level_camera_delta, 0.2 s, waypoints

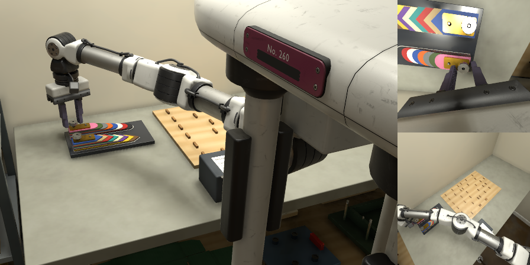R -364 559 1164, 1 100 0, -75 0 -66, 34. Base. Camera 620, 0 45 89, 100 -1 0

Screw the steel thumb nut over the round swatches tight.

R500500500500501500481 B500500500
